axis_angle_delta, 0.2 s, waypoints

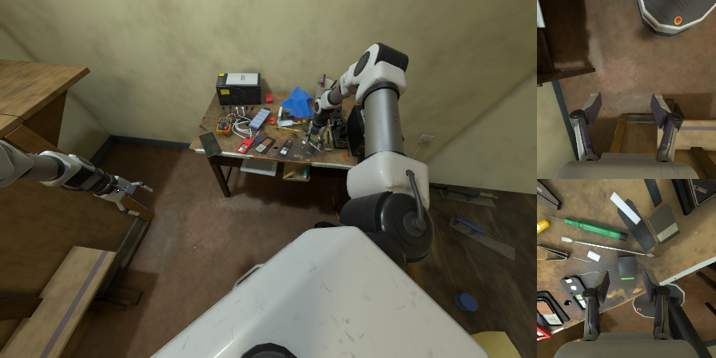R 495 -628 55, -1 1 -100, -97 -26 0, 56. L 612 151 145, -9 -22 -97, -61 78 -12, 77. Camera 112 -45 739, 43 -32 -84, -60 -80 0

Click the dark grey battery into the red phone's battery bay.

right position: 0.1 -0.1 -1.3; rotation: -0.58 -0.34 0.74 0.7
left position: 0.0 0.0 0.0; rotation: -0.56 0.74 -0.38 0.1
